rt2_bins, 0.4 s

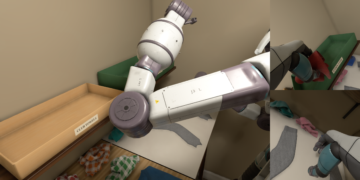R 518 -206 887, 3 1 -100, 100 9 3, 60, tips 21 18 153, 30 98 155, 5 98 154. L 552 48 1327, 27 -11 -96, -88 39 -29, 20, tips 23 -41 152, 30 -81 154, 6 -80 154. Base. Camera 81 824 1518, 57 -71 -41, -79 -61 -5

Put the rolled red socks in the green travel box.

0 128 128 128 128 128 128 127 128 128 128 128 128 128 128 128 128 182 159 132 126 125 158 244 128 128 128 128 128 128 128 128 128 128 128 128
